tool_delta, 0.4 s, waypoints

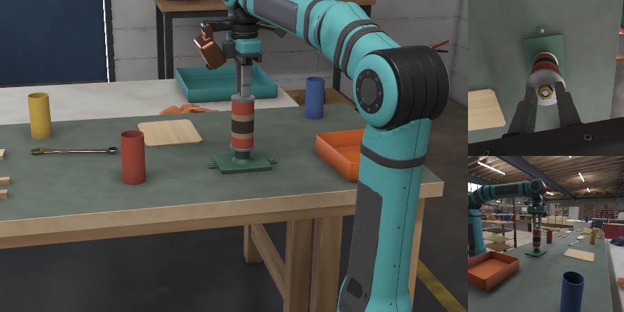R 24 452 1549, 0 100 -1, 32 -1 -95, 25. Camera 1537, 0 37 93, 100 -1 0

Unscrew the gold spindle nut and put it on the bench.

R500501500500499606500
